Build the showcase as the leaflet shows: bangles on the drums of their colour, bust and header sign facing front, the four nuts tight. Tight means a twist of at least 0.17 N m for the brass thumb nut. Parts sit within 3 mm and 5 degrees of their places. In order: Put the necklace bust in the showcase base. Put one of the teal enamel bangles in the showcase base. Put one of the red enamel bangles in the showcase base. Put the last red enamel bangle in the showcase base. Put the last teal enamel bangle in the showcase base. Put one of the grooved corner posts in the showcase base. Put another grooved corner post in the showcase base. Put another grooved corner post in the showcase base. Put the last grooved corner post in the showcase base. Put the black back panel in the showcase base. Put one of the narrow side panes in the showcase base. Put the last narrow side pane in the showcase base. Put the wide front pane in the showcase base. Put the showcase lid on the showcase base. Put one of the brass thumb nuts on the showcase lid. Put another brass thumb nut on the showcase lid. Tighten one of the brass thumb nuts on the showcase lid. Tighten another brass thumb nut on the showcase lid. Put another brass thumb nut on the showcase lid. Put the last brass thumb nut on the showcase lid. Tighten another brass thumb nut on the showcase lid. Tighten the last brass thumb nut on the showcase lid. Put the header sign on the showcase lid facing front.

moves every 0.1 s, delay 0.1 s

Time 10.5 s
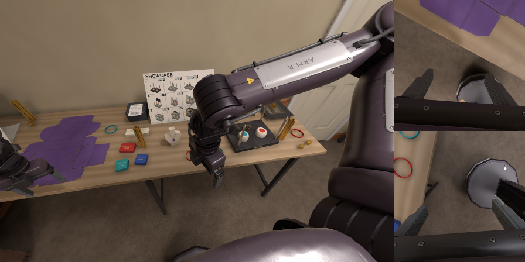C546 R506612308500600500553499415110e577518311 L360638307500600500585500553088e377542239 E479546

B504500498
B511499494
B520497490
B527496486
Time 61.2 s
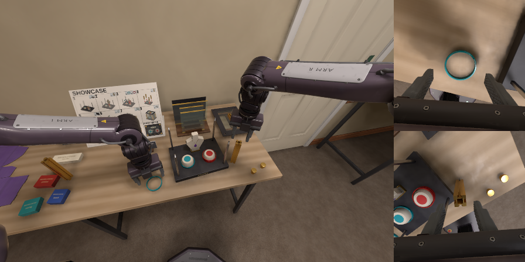C546 R545618349500600500595500470048e587527290 L452649320500600500592499539088e393544289 E503546

hold
hold
R500499498
hold
R500505499 L501504499
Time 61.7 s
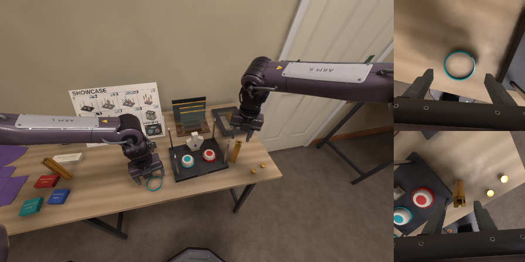C546 R545619349500600500595500470048e587527290 L452649320500600500592499539088e394544290 E503546

R501518499500499499500 L501514500
R501529499 L501521500
R500533499 L500523499
R501529499 L500520499e503515504
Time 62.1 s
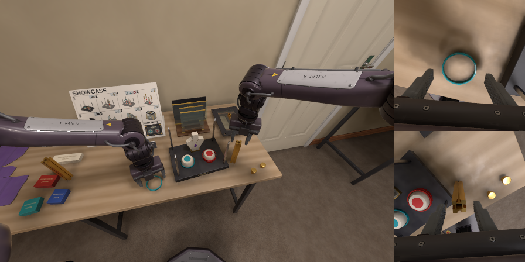C546 R545626349500600500596499471048e586531292 L452654321500600500592499539088e395547292 E503546

R500519498e497508504 L500513499e503515502
R500509498 L500506498e502510502
L500501498500500500500e501504501
hold
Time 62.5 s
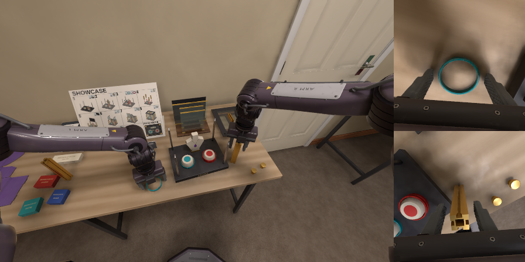C546 R545635349500600500596499471048e586535293 L452661320500600500592500539088e395553292 E503546

L501499500
R501499499501500501466 L501499500500500500472
hold
R500500498500500500500
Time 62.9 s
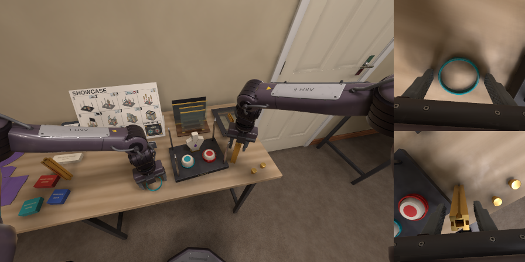C546 R546635349500600500596500471048e586535293 L452661321500600500592500539088e396552292 E503546

hold
L500500499
R501499499
hold
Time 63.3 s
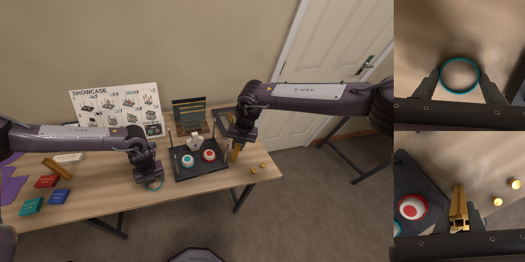C546 R545635349500600500596500471024e586535293 L452661321500600500592500539069e396553292 E503546

hold
hold
hold
R500492499500506500500 L502488504
R500484499500513500500 L505475510500501500500
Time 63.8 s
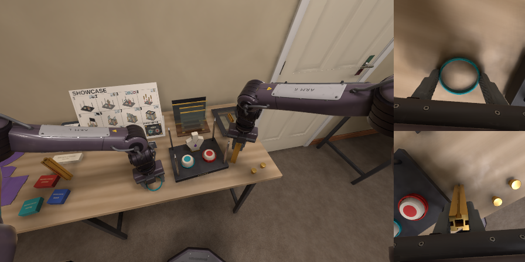C546 R546635349500600500595500470024e586535293 L452661321500600500592500539069e396552292 E503546

R500471499500521500500 L510462521500502500500
R501460498500526500500 L514455530500502500500
R501450498500529500500e497476493 L518451536500503500500
R500444498500531500500e491466490 L520452537500503501500
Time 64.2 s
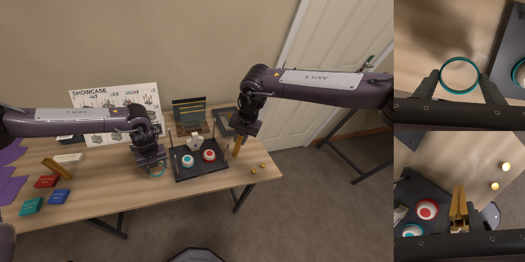C546 R546621349500600500580500440024e588532291 L457644332501600500593499537069e399546294 E503546

R500439499500529500500e486462488 L525454534500503500500e536471515
R500440499500525500500e482461485 L530458528500503500500e540470514
R500443498500522500500e480464486 L532469518501503500500e538478511
R500450498500519500500e479470487 L530483507501502500500e532484508
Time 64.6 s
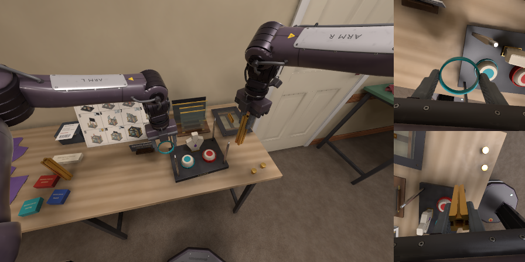C546 R545596349500600500549500413024e584515285 L469625346500600499595500532069e412534299 E503546

R500462498500515500500e481480491 L522493500e523491505
R500473499500510500500e485487495 L516498497500501500500
R499483499500506500500e488492498 L520504495500502500500
R499490499500503500500e490495499 L527510494
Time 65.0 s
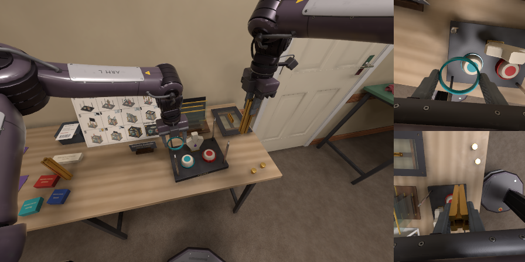C546 R545580349500600500530500405024e578505279 L478622346500600500595500530069e422529302 E503546

Re493498501 L526526493500501500500
L521539494
L511541496500501499500e512529510
L503533498e504524506
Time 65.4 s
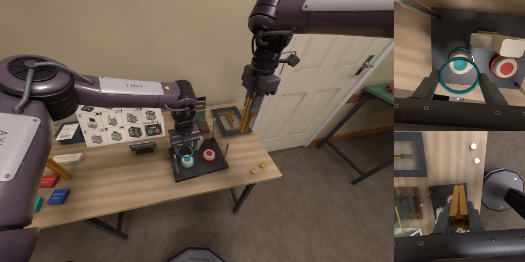C546 R545579349500600500528500404024e576503278 L489635344500600499596500528069e430535306 E503546

L498521498e502515503
L498512498501500500500e504509502
L499504499e505506502
hold
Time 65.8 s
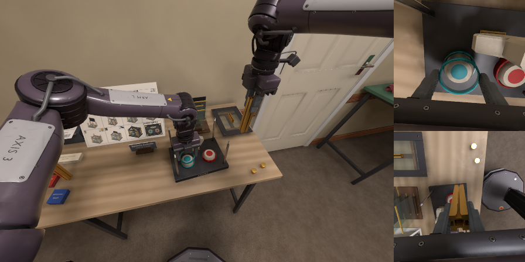C546 R545579349500600500528500404024e576503278 L489644344500600500596500528069e432543307 E503546

hold
hold
hold
hold
L499499498
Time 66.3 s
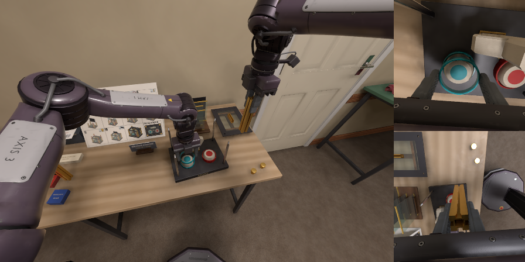C546 R545579349500600500528500404024e576503278 L489644344500600500596500528069e432543307 E503546

R499499498 L498499498
hold
hold
hold
L500506498
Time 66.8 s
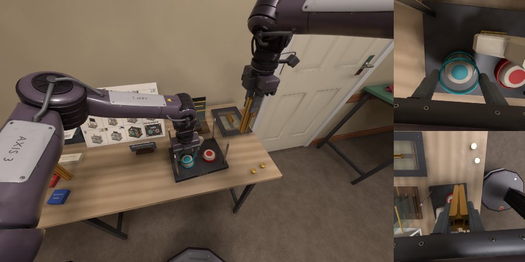C546 R545579349500600500528500404024e576503278 L488644344500600500596500528069e431543307 E503546

L500512498
L500515499
L500514499
L500510498500500500500
